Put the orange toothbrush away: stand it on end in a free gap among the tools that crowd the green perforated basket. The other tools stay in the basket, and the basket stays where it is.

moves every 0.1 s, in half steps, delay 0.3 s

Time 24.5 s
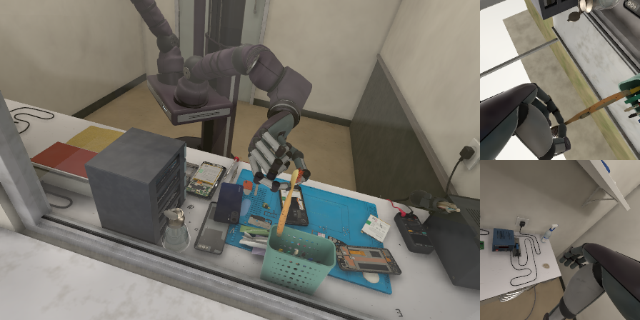C537 R339546511500600500413500450114t515476637i521609641m504609641r487610636l472611618e376530607 L532578332540528413591493540000t517468622i517453623m507463565r491464558l477464552e513569479

L501590507
L502582505
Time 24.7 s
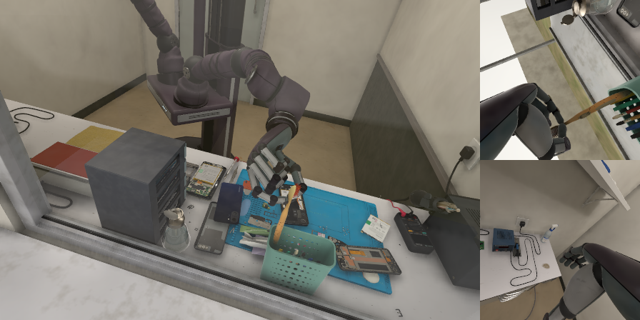C537 R339546511500600500413500450114t515476637i521609641m504609641r487610636l472611618e376530607 L532585331541532415591493541000t517468622i517453623m507463565r491464558l477464552e513571478

L500570504
L500558504
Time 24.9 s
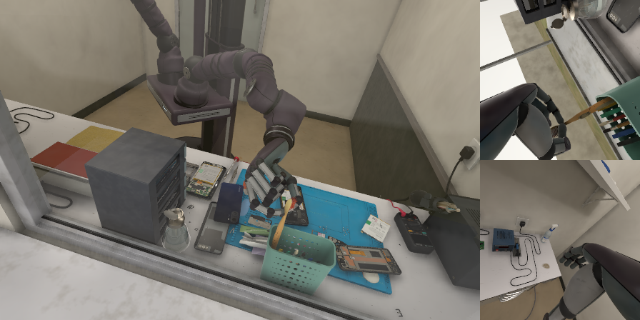C537 R339546511500600500413500450114t515476637i521609641m504609641r487610636l472611618e376530607 L533594332541532415591493541000t517468622i517453623m507463565r491464558l477464552e516572479

L500546504
L500536504
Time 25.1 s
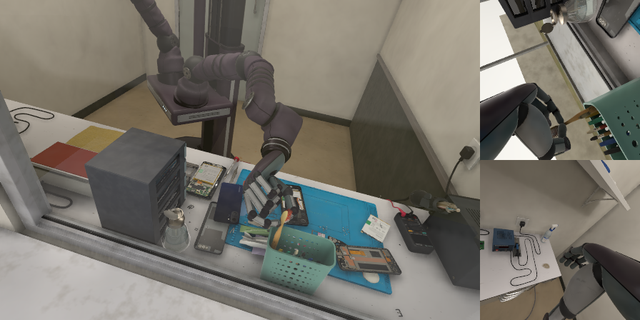C537 R339546511500600500413500450114t515476637i521609641m504609641r487610636l472611618e376530607 L533601332541532415591493541000t517468622i517453623m507463565r491464558l477464552e518574479

L500522504
hold
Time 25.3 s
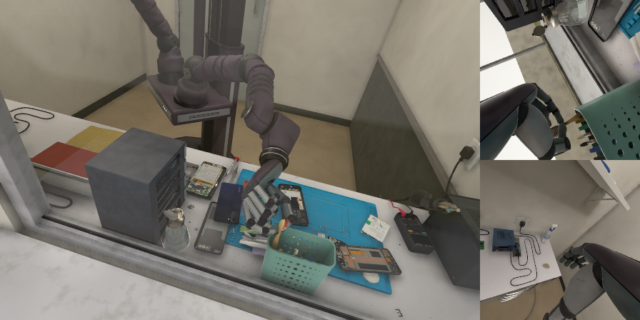C537 R339546511500600500413500450114t515476637i521609641m504609641r487610636l472611618e376530607 L533607332541532415591493541000t517468622i517453623m507463565r491464558l477464552e519576480

hold
hold
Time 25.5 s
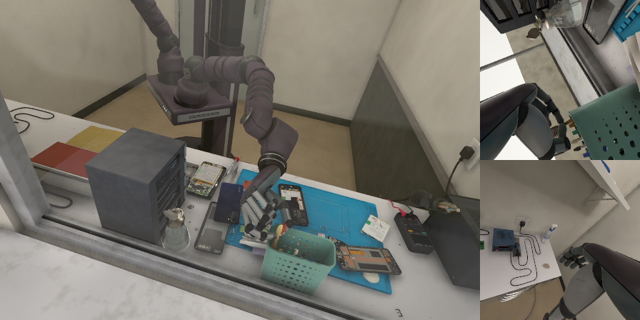C537 R339546511500600500413500450114t515476637i521609641m504609641r487610636l472611618e376530607 L533610332541532415591493541000t517468622i517453623m507463565r491464558l477464552e520578480

hold
Lt500497498i501503498
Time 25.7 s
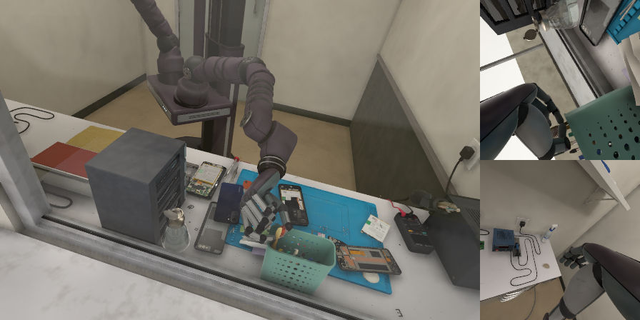C537 R339546511500600500413500450114t515476637i521609641m504609641r487610636l472611618e376530607 L533612332541532415591493541000t517468622i517453623m507463565r491464558l477464552e520578480

Lt500501500i500501500
Lt500502500i500498500
Lt499505501i499495500
Lt499510500i499487500m500501504r500501503l500501503
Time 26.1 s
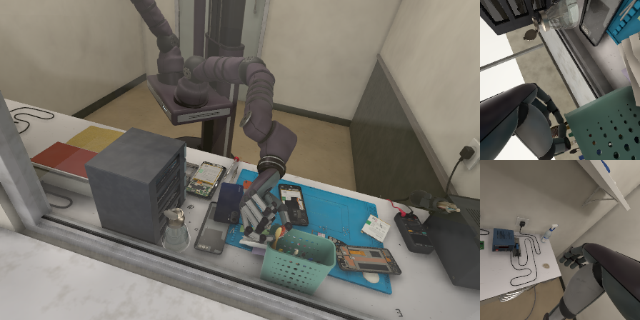C537 R339546511500600500413500450114t515476637i521609641m504609641r487610636l472611618e376530607 L533612332541532415591493541000t517468622i517453623m507463565r491464558l477464552e520578480

Lt499509500i499489500m500502508r500502506l500503506
Li499493500m500503509r500502506l501503507
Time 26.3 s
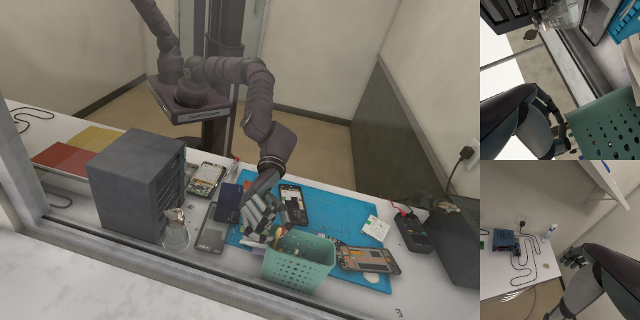C537 R339546511500600500413500450114t515476637i521609641m504609641r487610636l472611618e376530607 L533612332541532415591493541000t517469622i517453623m507463565r491464558l477464552e520578480

Lm500500508r500502506l500502506
L496492512m500500506r500502506l500501504
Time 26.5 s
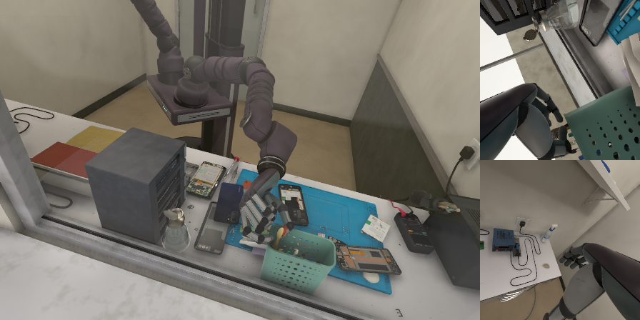C537 R339546511500600500413500450114t515476637i521609641m504609641r487610636l472611618e376530607 L533612332541532415591493541004t516474622i517446623m507463566r491464559l477465553e520578480

L487486529
L479474550m500500502l500500502
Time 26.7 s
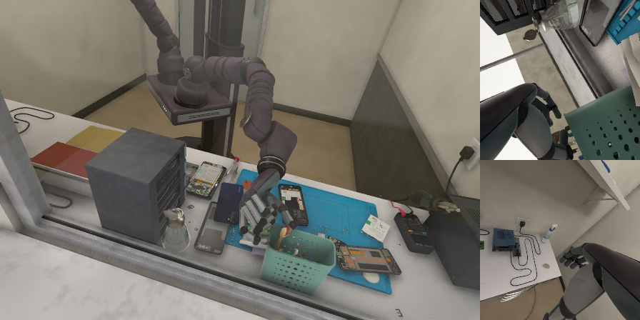C537 R339546511500600500413500450114t515476637i521609641m504609641r487610636l472611618e376530607 L533612332541532415591493541011t516479622i516440623m507465573r491466563l478467558e520578480

L471460566r500500501l500500501
L466442575
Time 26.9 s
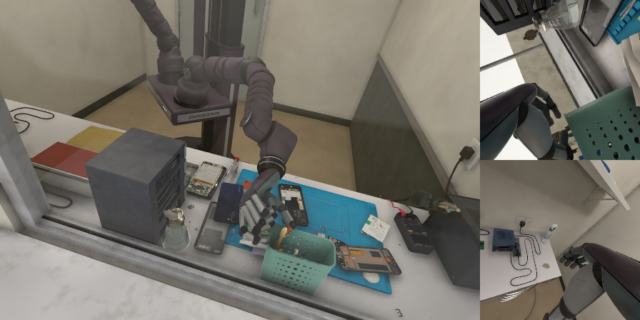C537 R339546511500600500413500450114t515476637i521609641m504609641r487610636l472611618e376530607 L532612332541532415591493541012t516479622i516439623m507465578r491467567l478468561e521578480

L465424579
L466410570t500498500
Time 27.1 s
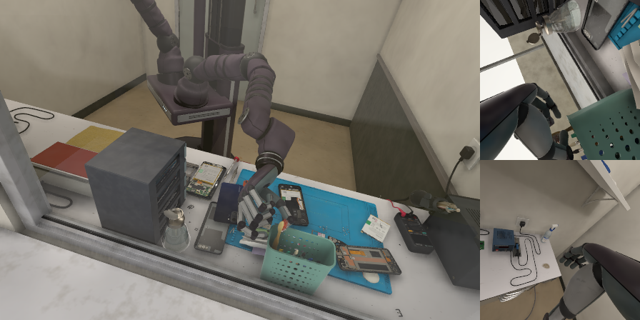C537 R339546511500600500413500450114t515476637i521609641m504609641r487610636l472611618e376530607 L531610336541532415591493541012t516479622i516439623m507465579r491468569l478468562e522574483

L473406558t500497500
L480420539
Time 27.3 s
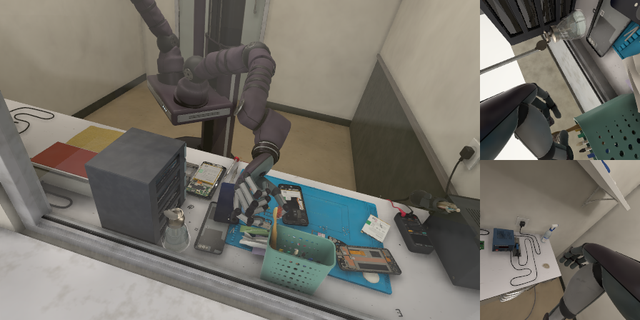C537 R339546511500600500413500450114t515476637i521609641m504609641r487610636l472611618e376530607 L528606341541532415591493541012t516479622i516439623m507465579r491468570l478468562e523566489

L488450523
hold
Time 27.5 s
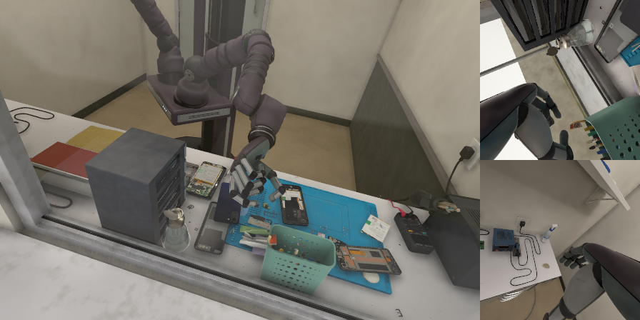C537 R339546511500600500413500450114t515476637i521609641m504609641r487610636l472611618e376530607 L526599348541532415591493541012t516479622i516439623m507465579r491468570l478468562e521558495

hold
hold
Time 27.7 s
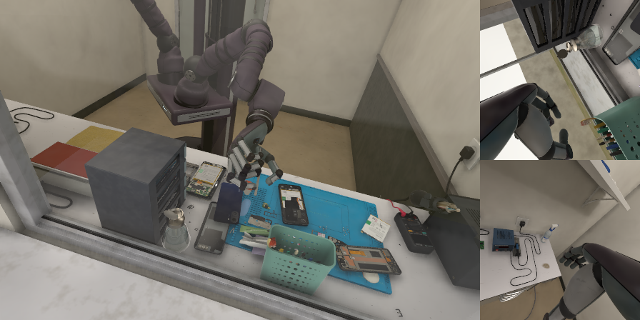C537 R339546511500600500413500450114t515476637i521609641m504609641r487610636l472611618e376530607 L524592352541532415591493541010t516477622i516439623m507465579r491468570l478468562e520552499

hold
hold
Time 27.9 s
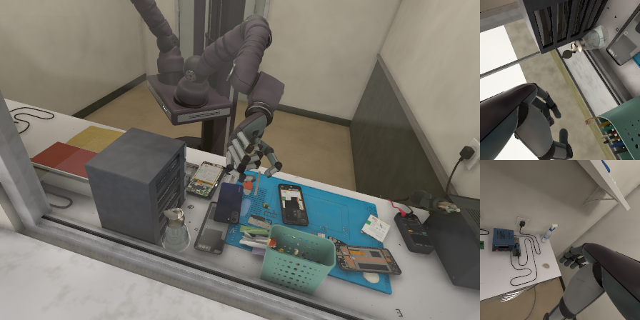C537 R339546511500600500413500450114t515476637i521609641m504609641r487610636l472611618e376530607 L523589353541532415591493541009t516476622i516439623m507465579r491468570l478468562e519550500

hold
hold
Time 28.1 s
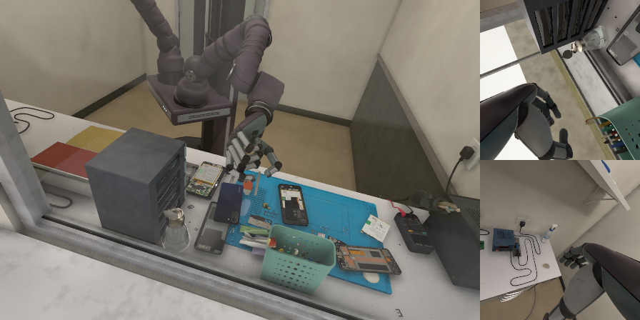C537 R339546511500600500413500450114t515476637i521609641m504609641r487610636l472611618e376530607 L523589353541532415591493541009t516476622i516439623m507465579r491468570l478468562e519550500

hold
hold
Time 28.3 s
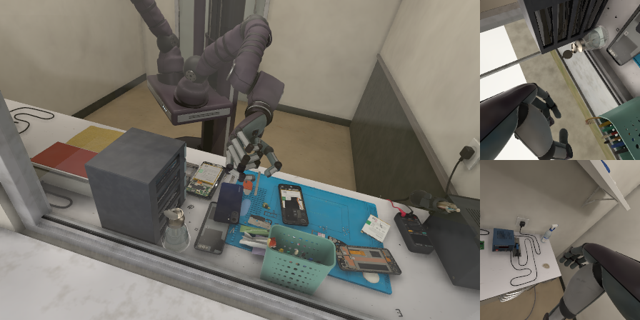C537 R339546511500600500413500450114t515476637i521609641m504609641r487610636l472611618e376530607 L523589353541532415591493541009t516476622i516439623m507465579r491468570l478468562e519550500

hold
hold
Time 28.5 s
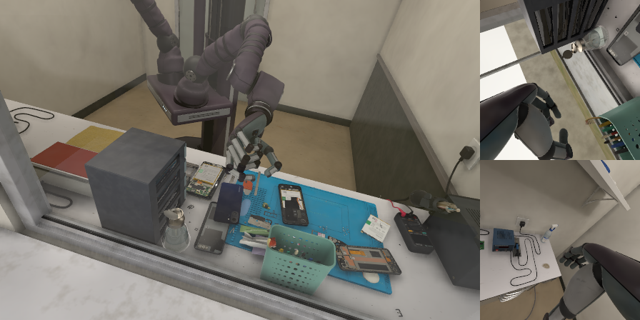C537 R339546511500600500413500450114t515476637i521609641m504609641r487610636l472611618e376530607 L523589353541532415591493541009t516476622i516439623m507465579r491468570l478468562e519550500

hold
